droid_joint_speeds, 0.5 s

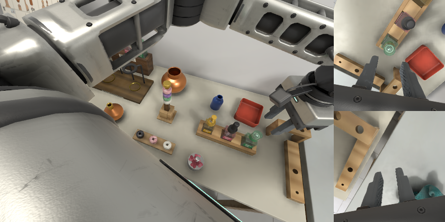R joints 77 46 -79 75 -99 90 -31, 530 -300 144, 0 0 -100, 86 -51 0, 23. L joints 95 -1 -99 81 -83 81 -153, 409 -85 176, 0 -1 -100, 82 58 0, 39. Torso joints 396. Base. Head 37 57. Camera 96 42 505, 43 33 -84, 60 -80 0

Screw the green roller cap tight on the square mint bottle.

[0.00, 0.00, 0.00, 0.00, 0.00, 0.00, 0.00, 0.79, 0.03, 0.01, 0.03, 0.00, 0.03, 0.04, 0.00, 0.65, 0.000, 0.000, 0.000, 0.000, 0.00, 0.00]
